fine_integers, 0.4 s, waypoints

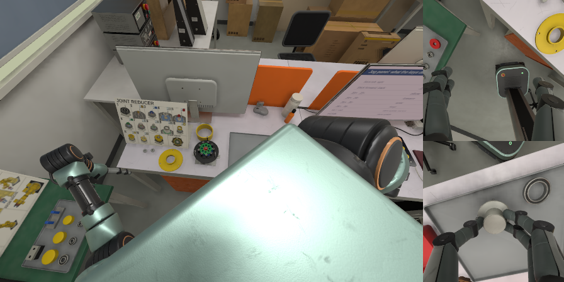R 193 -446 64, 2 1 -100, 83 56 2, 28, tips 0 -22 145, 12 23 147, -12 22 147. L 501 199 243, 0 0 -100, -16 -99 0, 126, tips 0 75 145, 12 -74 147, -12 -74 147. Base. Camera 105 -41 886, 39 -30 -87, -60 -80 0
19297,-44566,6386,14695,27666,270,2770,0,-2248,14525,1152,2303,14653,-1151,2161,14665,50127,19892,24305,31310,-2502,-44,12610,0,7514,14544,1151,-7409,14653,-1151,-7408,14653,0,0,0

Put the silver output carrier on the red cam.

19324,-44535,6668,14798,27575,274,1166,0,-759,13955,1151,1172,14315,-1152,951,14256,50145,19966,24283,31301,-2501,86,12610,0,7515,14544,1152,-7410,14652,-1151,-7410,14652,17,27,5
